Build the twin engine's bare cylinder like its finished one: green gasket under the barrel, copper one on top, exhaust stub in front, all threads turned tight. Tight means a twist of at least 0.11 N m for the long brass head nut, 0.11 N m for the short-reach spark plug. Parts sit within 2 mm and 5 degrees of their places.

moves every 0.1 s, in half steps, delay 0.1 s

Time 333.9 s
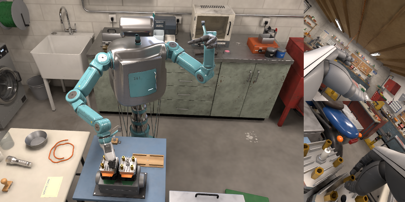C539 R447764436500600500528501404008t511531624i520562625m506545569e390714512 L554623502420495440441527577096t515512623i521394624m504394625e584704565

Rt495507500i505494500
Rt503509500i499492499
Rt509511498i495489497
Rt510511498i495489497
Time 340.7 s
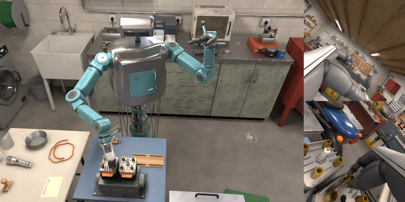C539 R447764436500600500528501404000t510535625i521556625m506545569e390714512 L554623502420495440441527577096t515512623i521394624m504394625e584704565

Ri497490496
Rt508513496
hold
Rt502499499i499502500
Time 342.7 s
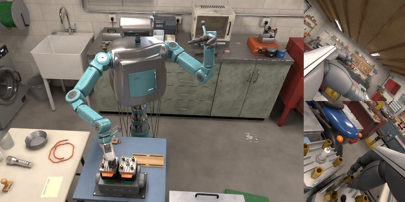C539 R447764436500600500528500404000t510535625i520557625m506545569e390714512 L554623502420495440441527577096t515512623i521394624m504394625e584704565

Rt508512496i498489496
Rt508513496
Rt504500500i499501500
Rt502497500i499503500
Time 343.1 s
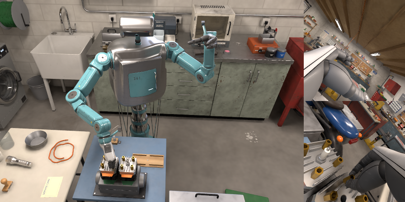C539 R447765436500600500528500404003t515534625i516558625m506545569e390714512 L554623502420495440441527577096t515512623i521394624m504394625e584704565

Rt501496500i500504500
Rt498497499i502503499
Rt493500500i507501500
Rt489503500i510497500
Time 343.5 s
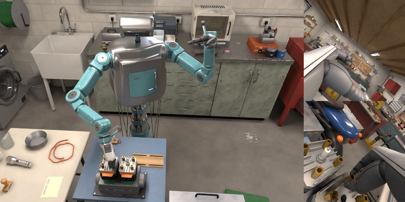C539 R447765436500600500528501404008t515530624i517562625m506545569e390714512 L554623502420495440441527577096t515512623i521394624m504394625e584704565

Rt489506500i509495500
Rt494507499i504494499
Rt502509499i498492499
Rt508511498i495489497
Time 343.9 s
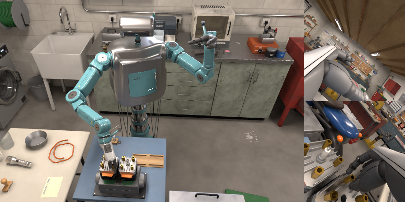C539 R447765436500600500528501404000t504537624i527556625m506545569e390714512 L554623502420495440441527577096t515512623i521394624m504394625e584704565

Rt509510498i495489497
Rt510507499i497493497
Ri497493497
Rt511507498i497493497
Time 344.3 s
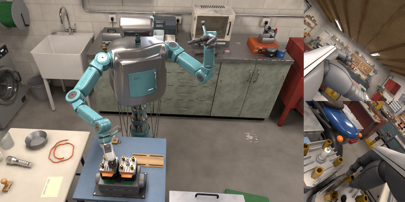C539 R447765436500600500528500404000t507538624i524555625m506545569e390714513 L554623502420495440441527577096t515512623i521394624m504394625e584704565

Rt510508497i496492496
Rt510509497
Rt509511496i497490496
Rt509512496i498489496
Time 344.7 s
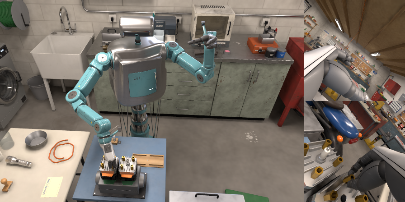C539 R447765436500600500528501404001t511535625i520557625m506545569e390714512 L554623502420495440441527577096t515512623i521394624m504394625e584704565

hold
hold
Rt503498500i499502500
Rt502496500i499505500
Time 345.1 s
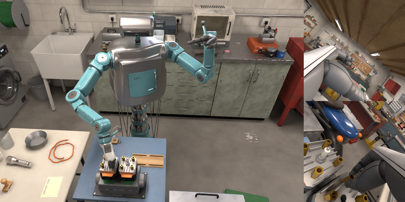C539 R447765436500600500528500404003t515534625i517558625m506545569e390714512 L554623502420495440441527577096t515512623i521394624m504394625e584704565

Rt500496500
Rt495498500i504502500
Rt490502500i509498500
Rt488505500i510495500
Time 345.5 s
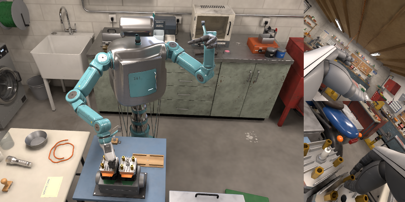C539 R447765436500600500528501404009t513530625i519562625m506545569e390714512 L554623502420495440441527577096t515512623i521394624m504394625e584704565

Rt493506499i507494499
Rt500508499i501493499
Rt506510498i496490497
Rt509511498i495489497
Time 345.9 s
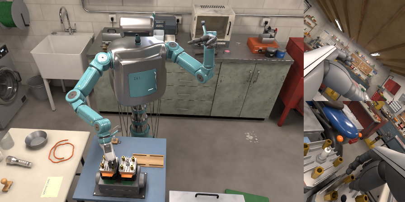C539 R447765436500600500528501404000t505537624i526555625m506545569e390714512 L554623502420495440441527577096t515512623i521394624m504394625e584704565

Rt510507499i496493498
hold
Rt510508498i497493497
Ri496492496
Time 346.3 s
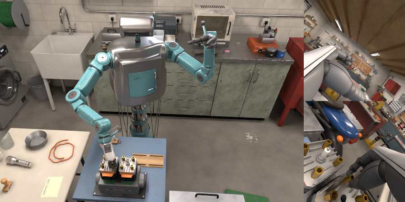C539 R447764436500600500528500404000t508537625i523555626m506545569e390714512 L554623502420495440441527577096t515512623i521394624m504394625e584704565

Rt510510497
Rt509511496i496491496
Rt509512496
hold
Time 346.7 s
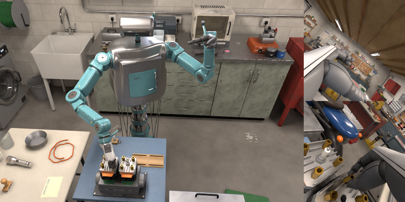C539 R447765436500600500528501404002t512535625i518558625m506545569e390714512 L554623502420495440441527577096t515512623i521394624m504394625e584704565

hold
Rt503499500i499501500
Rt502496500i498504500
Rt502496499
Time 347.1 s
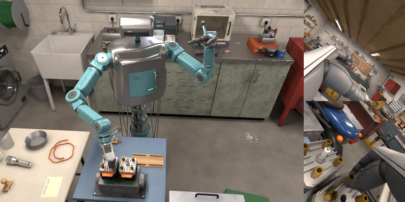C539 R447765436500600500528501404004t515533625i517559626m506545569e390714512 L554623502420495440441527577096t515512623i521394624m504394625e584704565

Rt497498499i502503499
Rt492500500i507500500
Rt488504500i510497500
Rt490506500i509495500
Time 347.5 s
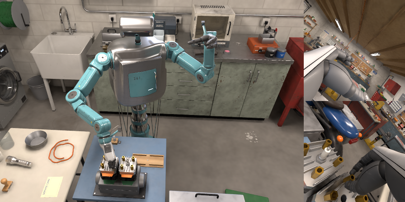C539 R447765436500600500528501404008t510531624i521562625m506545569e390714512 L554623502420495440441527577096t515512623i521394624m504394625e584704565

Rt497507499i504493499
Rt504509499i498491498
Rt509511498i495489497
Rt510508499i495492498
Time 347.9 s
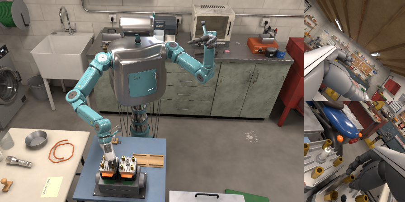C539 R447765436500600500528501404000t505538624i526554624m506545569e390714512 L554623502420495440441527577096t515512623i521394624m504394625e584704565

Rt510507499
Ri497493497
R500502500t509508498
Rt509509497i497492496
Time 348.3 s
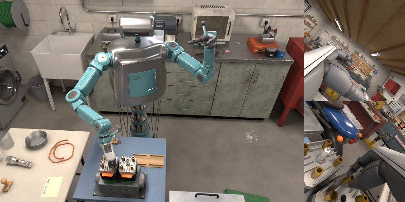C539 R447764436500600500528500404000t508537625i523555626m506545569e390714512 L554623502420495440441527577096t515512623i521394624m504394625e584704565

Rt509510497i496491496
Rt509510496
Rt509511496i498490496
Ri499490496
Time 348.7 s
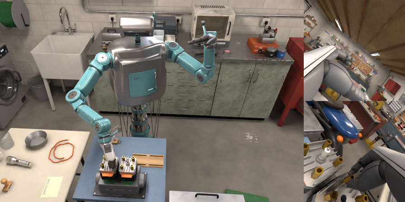C539 R447765436500600500528500404002t512535625i519557625m506545569e390714512 L554623502420495440441527577096t515512623i521394624m504394625e584704565

Rt502500500i498500500
Rt500498500i499503500
Rt500496500i500504500
Rt498497499i502503499
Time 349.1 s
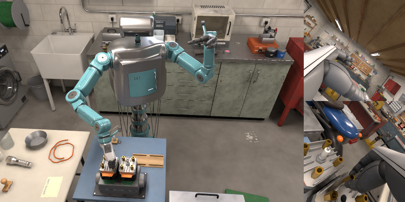C539 R447765436500600500528501404005t514533625i517560626m506545569e390714513 L554623502420495440441527577096t515512623i521394624m504394625e584704565

Rt495499500i506501500
Rt491503500i508497500
Rt491505500i508495500
Rt496506500i505494500
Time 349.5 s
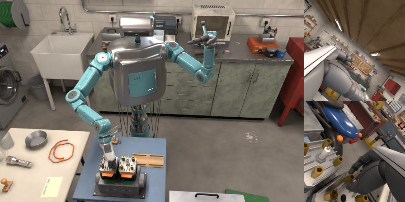C539 R447765436500600500528501404006t507532625i524560625m506545569e390714513 L554623502420495440441527577096t515512623i521394624m504394625e584704565

Rt502508499i499493498
Rt508511498i496490497
Rt509511498i495489497
Rt510506499i497493498
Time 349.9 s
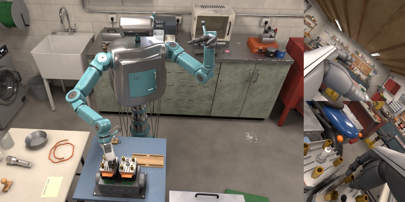C539 R447765436500600500528501404000t506539624i525553624m506545569e390714513 L554623502420495440441527577096t515512623i521394624m504394625e584704565

hold
Rt509507499i497493497
hold
R502502500
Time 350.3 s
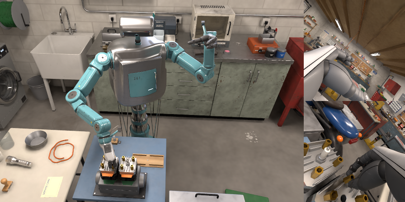C539 R447765436500600500528500404000t508537625i524555625m506545569e390714513 L554623502420495440441527577096t515512623i521394624m504394625e584704565

Rt508509498
Ri498493497
hold
hold
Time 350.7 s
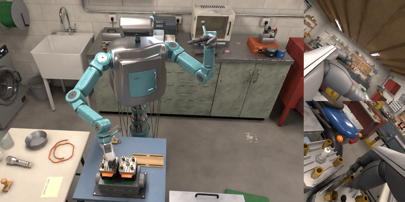C539 R447765436500600500528500404000t508536625i523555625m506545569e390714512 L554623502420495440441527577096t515512623i521394624m504394625e584704565

Rt504509498
Rt500503499i501498499
Rt496498500i503503500
Rt498497500i503504500
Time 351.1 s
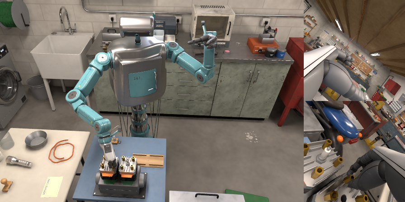C539 R447765436500600500528501404000t507536625i524555625m506545569e390714512 L554623502420495440441527577096t515512623i521394624m504394625e584704565

Rt502496500i499505500
Rt506496499i494505500
Rt509496499i492504500
Rt499500500i501500500
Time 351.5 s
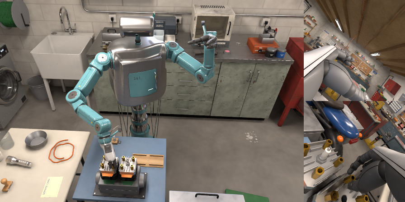C539 R447765436500600500528500404006t510532624i521561625m506545569e390714512 L554623502420495440441527577096t515512623i521394624m504394625e584704565

Rt500500501i499501501m500499502
Rt503500500i496502500m500499505
Ri494502500
hold
